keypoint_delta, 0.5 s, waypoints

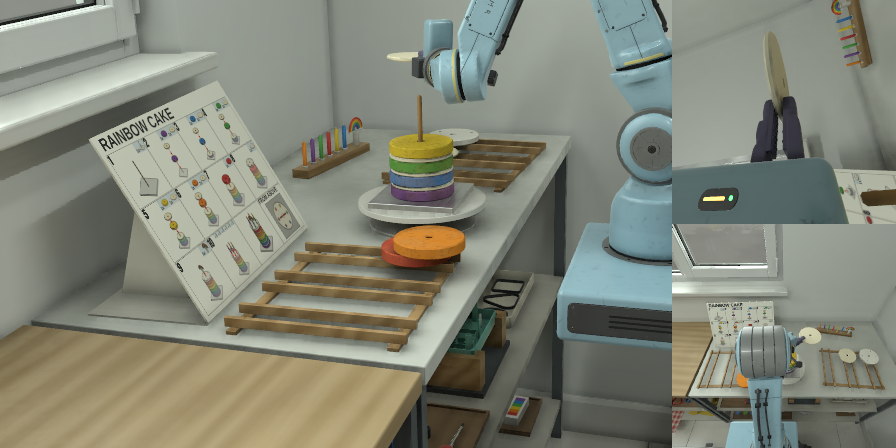R 139 298 1773, -24 3 97, -5 100 -5, 7. Base. Camera 570, -2 31 95, 100 5 0

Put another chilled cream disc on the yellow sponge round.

R462521376536501507538510506 B500500500
